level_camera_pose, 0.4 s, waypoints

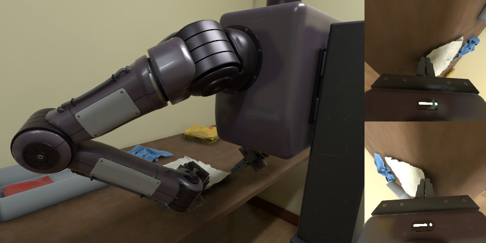R 224 434 900, -68 71 16, 54 64 -55, 2. L 5 435 688, -13 72 68, -53 -63 56, 2. Base. Camera 1271, 0 25 97, 100 -2 0
R556608475432571516554564445002 L501609422487572568447437556002 B500500500

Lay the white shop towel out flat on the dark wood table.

R563611468430569518551566446000 L508612415484569570448433554000
